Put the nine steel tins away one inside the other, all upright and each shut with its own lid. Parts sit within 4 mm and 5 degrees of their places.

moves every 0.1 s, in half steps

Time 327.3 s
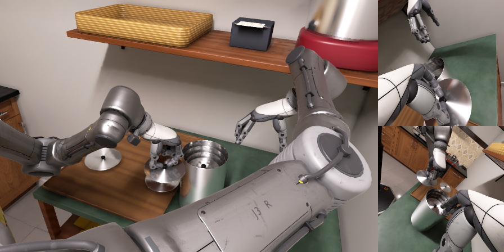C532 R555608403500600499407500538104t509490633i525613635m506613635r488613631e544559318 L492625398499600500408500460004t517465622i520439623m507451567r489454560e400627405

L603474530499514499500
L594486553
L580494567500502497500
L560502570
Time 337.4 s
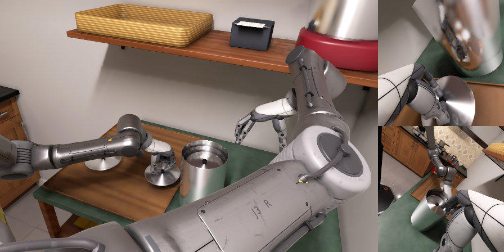C532 R555608403500600499407500538104t509490633i525613635m506613635r488613631e544559318 L483668442500600500408500460003t517465622i519439623m507452568r489455561e378630402

L499398499t501486495
L500390497t501486495
L500390497t501486495
L501388499t501486495
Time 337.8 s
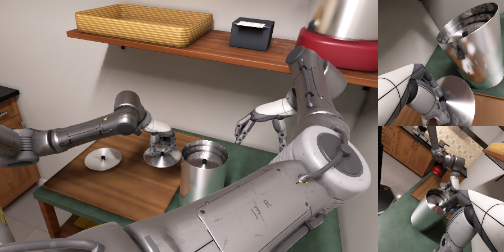C532 R555608403500600499407500538104t509490633i525613635m506613635r488613631e544559318 L483646442500600500408501460003t517465622i519439623m507452568r489453560e379624409

L500388497t501486495
L507390493t501486495
L518394485t501486495
L540408472t501486495
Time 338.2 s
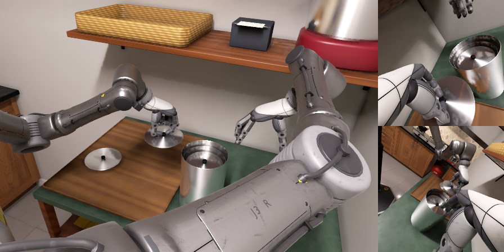C532 R555608403500600499407500538104t509490633i525613635m506613635r488613631e544559318 L486625440500600500409500460003t517465622i519439623m507452568r489453560e384617417

L563434458500504500500t501486495
L581462445500506500500t501486495
L588482441500506500500t501486495
L588492438500506500500t500486495
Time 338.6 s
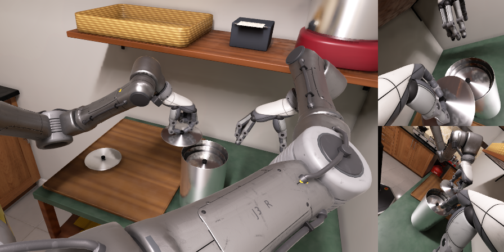C532 R555608403500600499407500538104t509490633i525613635m506613635r488613631e544559318 L502618430500600500407500463003t517465622i519439623m507452568r489453560e401613420

L585498441500506500500t500486495
L574504447500506500500t500486495
L561512457t500486495
L541516468500502497500t500486495
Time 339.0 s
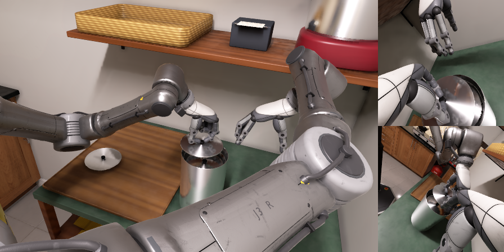C532 R555608403500600499407500538104t509490633i525613635m506613635r488613631e544559318 L517620420499600500406499466003t517465622i519439623m507452568r489453560e416613416

L520518483t500486495
L504516493t500486495
Lt500486495
Lt500486495
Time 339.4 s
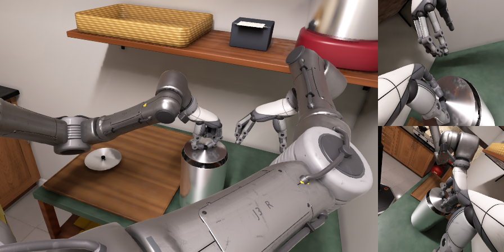C532 R555608403500600499407500538104t509490633i525613635m506613635r488613631e545559318 L519623419500600500406500466003t517465622i519439623m507452568r489453560e417615414

Lt500486495
Lt500486495
L500504497t500486495
L500514497t500486495
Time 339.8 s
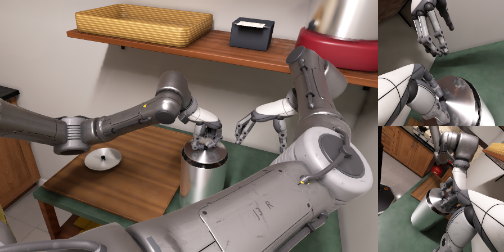C532 R555608403500600499407500538104t509490633i525613635m506613635r488613631e544559318 L519624419500600500406500466003t517465622i519439623m507452568r489453560e417615414

L499522496t500486495
L499526496t500486495
L500524497t500486495
L499518499t500486495
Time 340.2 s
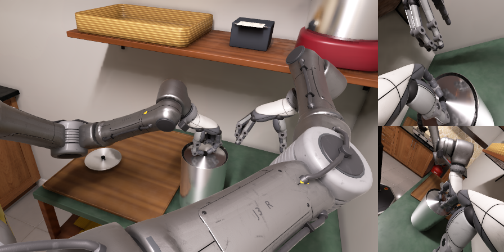C532 R555608403500600499407500538104t509490633i525613635m506613635r488613631e544559318 L519630419500600500406500466003t517465622i519439623m507452568r489453560e416617413

L499512499t500486495
L499508499t500486495
L499506496t500486495
Lt500486495
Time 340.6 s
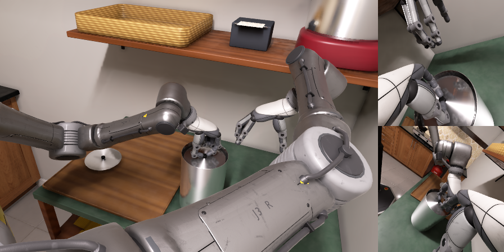C532 R555608403500600500407500538104t509490633i525613635m506613635r488613631e544559318 L519632419500600500406500466003t517465622i519439623m507452568r489453560e415618412

Lt500486495
Lt500486495
L499496499t500486495
Lt500486495
Lt500486495
Lt500486495
L497496500t500486495
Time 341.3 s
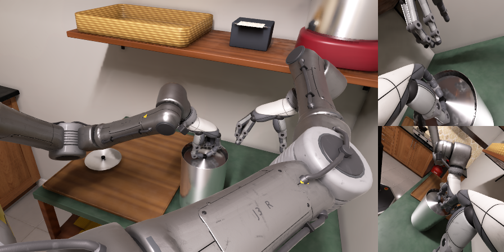C532 R555608403500600499407500538104t509490633i525613635m506613635r488613631e544559318 L519632419500600500406500466003t517465622i519439623m507452568r489453560e414618412

Lt500486495
L497498497t500486495
Lt500486495
Lt500490497i502509496
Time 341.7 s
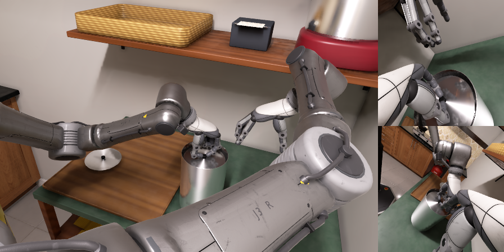C532 R555608403500600499407500538104t509490633i525613635m506613635r488613631e544559318 L519632419500600500406500466003t517465622i519439623m507452568r489453560e414618412

Lt500497499i501503499
Lt500501500i500500499
Li499500500
Lt500501500i500500499
Li500499500
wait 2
L499478499t500501500i500499500
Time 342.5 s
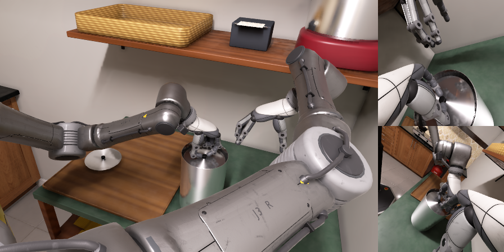C532 R555608403500600499407500538104t509490633i525613635m506613635r488613631e544559318 L519632419500600500406500466007t517467622i519436623m507452568r489453560e414618412

L499458499t499504500i499497500
L496442499t499503500i499496500m500501502r500501502
L487444504i499495500m500501506r500502505
L465462515t500499500m500502508r500503507
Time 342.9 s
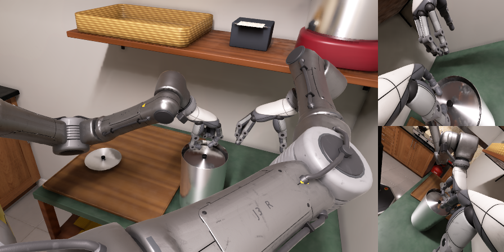C532 R555608403500600499407500538104t509490633i525613635m506613635r488613631e544559318 L518622419501600500406501466011t516470622i518432623m507453570r489454563e416615415

L439488529500498500500t500499500i500497500m500501508r500502507
L415504539m499500506r500501505
L402510546r500500503
L396512549499498501500m500499502r500500502
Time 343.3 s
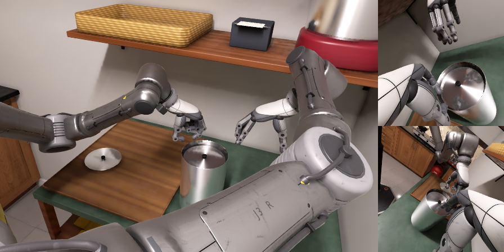C532 R555608403500600499407500538104t509490633i525613635m506613635r488613631e544559318 L502622427501600500406501465012t516469622i518429623m506453579r489457570e401616418

L399514549
L402518549
L404526547501498501500
L402534546
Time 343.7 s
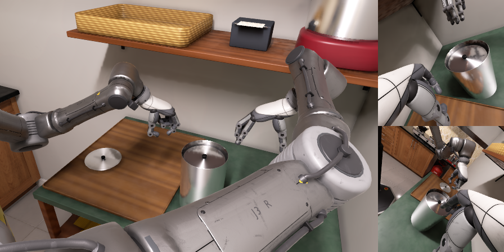C532 R555608403500600499407500538104t509490633i525613635m506613635r488613631e544559318 L481626438501600500407501464012t516469622i518429623m507453580r489457571e380616418

L405540543
L408546543499498501500
L411550543
L412556542501496501500
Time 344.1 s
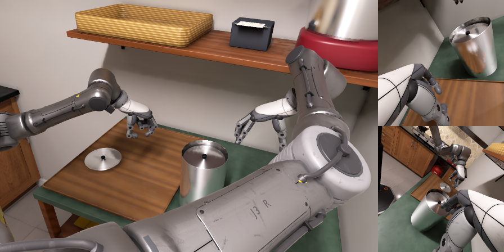C532 R555608403500600499407500538104t509490633i525613635m506613635r488613631e544559318 L462636448500600499407500463012t516469622i518429623m507453580r489457571e360615413

L413560540
L418566536
L419568538500498500500e452504466
L422570538
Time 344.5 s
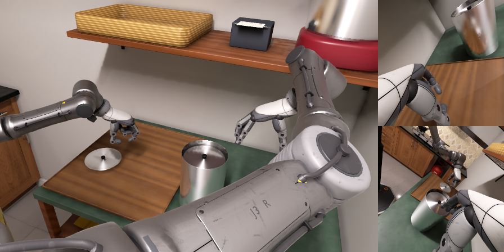C532 R555608403500600499407500538104t509490633i525613635m506613635r488613631e544559318 L444649457500600500408500462012t516469622i518429623m507453580r489457571e346615405

L422570538
L423568536501498501500
L425566535
L435558528
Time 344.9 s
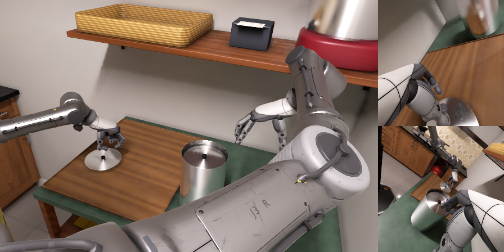C532 R555608403500600499407500538104t509490633i525613635m506613635r488613631e544559318 L428664466500600500408500461012t516469622i518429623m507453580r489457571e338614400

L448548524500498500500
L462534515
L476520510503498500500
L487506504
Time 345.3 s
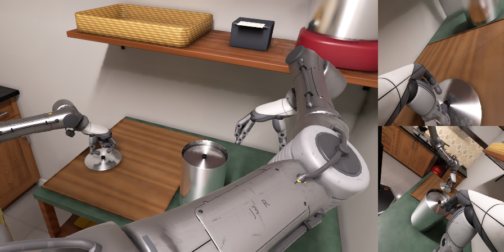C532 R555608403500600499407500538104t509490633i525613635m506613635r488613631e544559318 L420673470500600500408500460012t516469622i518429623m507453580r489457571e335613398

L496500499
hold
hold
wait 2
L501498496
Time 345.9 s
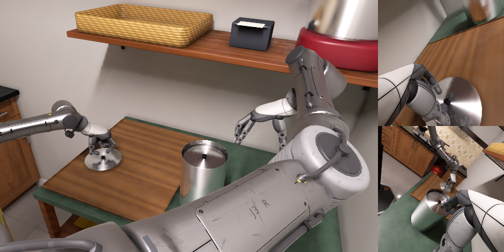C532 R555608403500600499407500538104t509490633i525613635m506613635r488613631e544559318 L419673470500600500408500460012t516469622i518429623m507453580r489457571e335613398

hold
L501496496
hold
hold
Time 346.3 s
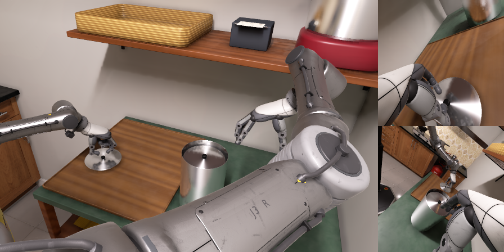C532 R555608403500600499407500538104t509490633i525613635m506613635r488613631e544559318 L420673470500600500408500460012t516469622i518429623m507453580r489457571e335614398

L500512497
L500524497
L500526497
L500518497
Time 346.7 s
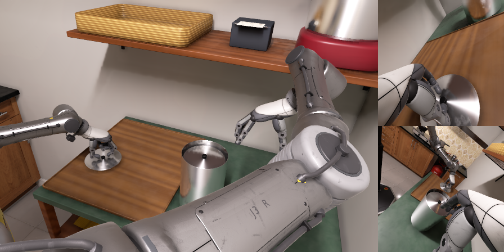C532 R555608403500600499407500538104t509490633i525613635m506613635r488613631e544559318 L420678470500600500408500460012t516469622i518429623m507453580r489457571e337615398

L500510497500500500500
hold
Li499500501
hold
Lt500499500
Lt500496500i500503501
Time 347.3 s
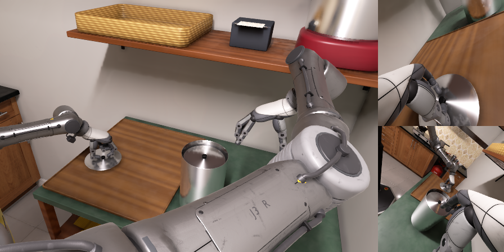C532 R555608403500600499407500538104t509490633i525613635m506613635r488613631e544559318 L420678470500600500408501460012t516469622i518430623m507453580r489457571e337615398

Lt501495500i501504501
hold
Lt500501500i500504501
Li500504501
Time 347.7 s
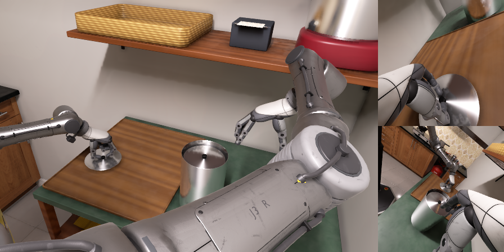C532 R555608403500600499407500538104t509490633i525613635m506613635r488613631e544559318 L420678470501600500408501460007t517467622i519435623m507453580r489457571e337615397

Li500504501
Li500505500
Li500505500
Li500504501
Lt500496499i500502499
Lt501490497i501506496m500500497r500500497
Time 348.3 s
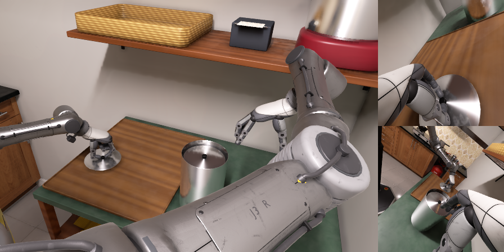C532 R555608403500600499407500538104t509490633i525613635m506613635r488613631e544559318 L420678470500600500408501460005t517468622i519440623m507453580r489457571e337615398

Lt501485495i502511493
Lt501485496i502512494m500500496r500500497
Lt501486496m500500497r500500497
Lt501487496m500500497r500500497
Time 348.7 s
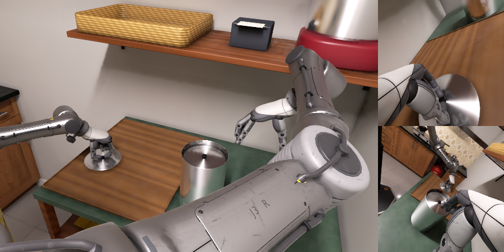C532 R555608403500600499407500538104t509490633i525613635m506613635r488613631e544559318 L420678470500600500408500460003t517466622i519440622m507453575r489456567e337615397

Lt501487496m500500497r500500497
Lt501487496m500500497r500499497
Lt501487496m500500497r500499497
L500496497t501487496m500500497r500499497
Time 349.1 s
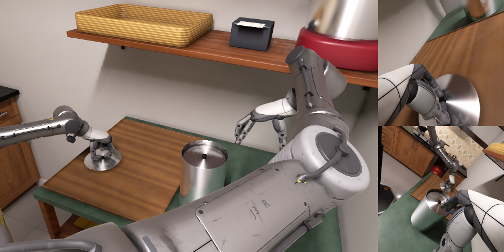C532 R555608403500600499407500538104t509490633i525613635m506613635r488613631e544559318 L420678470500600500408500460003t517466622i519440622m507452571r489456563e337615397

L500482497t501487496m500500497r500499498
L501462496t501487496m500499497r500499498
L507436493t501487496r500499499
L514418489t501487496r500499499
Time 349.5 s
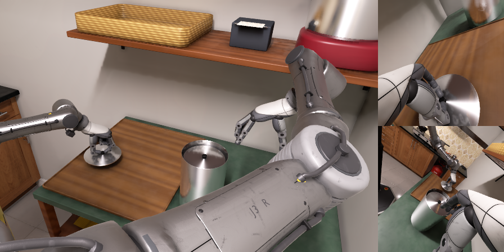C532 R555608403500600499407500538104t509490633i525613635m506613635r488613631e544559318 L421669469500600500408500460004t517466622i519440623m507452568r489454560e335613398

L523404486500502500500t501487496e498476524
L527396485t501487496e503474528
L528392483t501487495
L530390482499502501500t501487495
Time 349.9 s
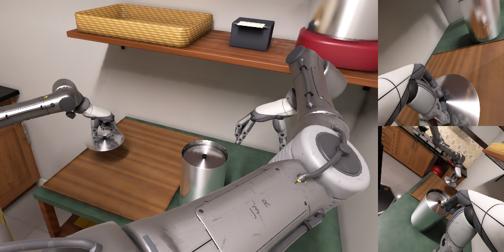C532 R555608403500600499407500538104t509490633i525613635m506613635r488613631e544559318 L426649466500600501408500460004t517466622i519440623m507451568r489454560e334607403

L533390482t501487495
L535394479t501487496
L548406472499502499500t501487496
L565420464t501487496
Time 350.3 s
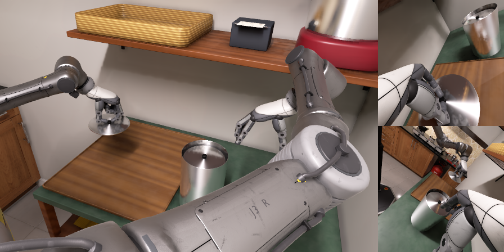C532 R555608403500600499407500538104t509490633i525613635m506613635r488613631e544559318 L435629462500600500408500462004t517466622i519440623m507451568r489454560e336600411

L584446457t501487496
L592470451500502500500t501487496
L598488448t501487495e585528532
L599494447500502500500t501487495e590534526
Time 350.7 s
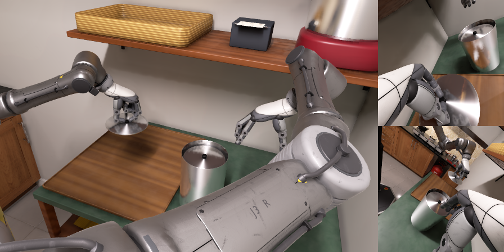C532 R555608403500600499407500538104t509490633i525613635m506613635r488613631e544559318 L454624452500600500407500462004t517466622i519440623m507451568r489454560e349602418

L599496444t501487495e595532522
L598496445t501487496e596528518
L598496445500504497500t501487496
L598496445t501487496
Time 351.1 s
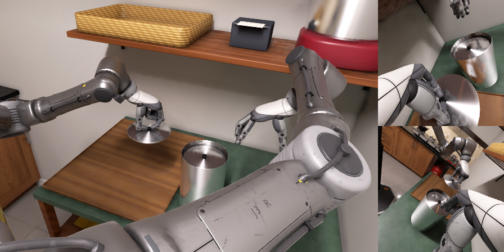C532 R555608403500600499407500538104t509490633i525613635m506613635r488613631e544559318 L475623442500600500407500464004t517466622i519440623m507451568r489454560e369608422

L597496447t501487496
L597496447t501487496
L597496447500502500500t501487496
L598496445t501487496
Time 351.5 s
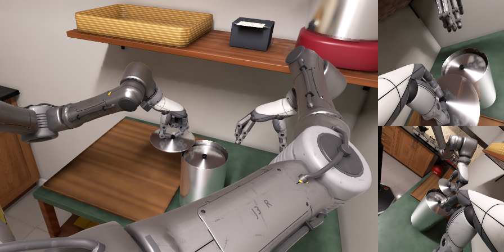C532 R555608403500600499407500538104t509490633i525613635m506613635r488613631e544559318 L495624431499600499406499465004t517466622i519440623m507451568r489454560e390611423

L595496448501502499500t501487495
L591496450t501487495i503513493
L578496457t501487496
L562496464t500487496
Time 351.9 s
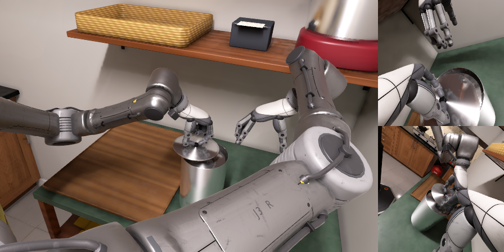C532 R555608403500600499407500538104t509490633i525613635m506613635r488613631e544559318 L513623422499600500406499465003t517465622i522440623m507451568r489454560e409611420

L544496473501502499500t500488496
L527496482t501487496
L511496492t501487496
Lt501487496
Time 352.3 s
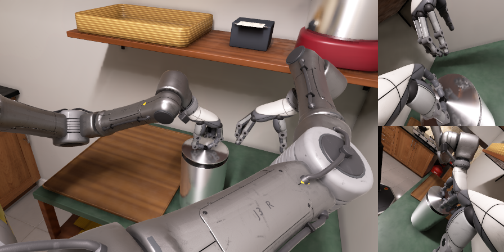C532 R555608403500600499407500538104t509490633i525613635m506613635r488613631e544559318 L519623419500600500406500466003t517465622i522440623m507451568r489454560e416611418

Lt501487496
Lt501487496
hold
hold
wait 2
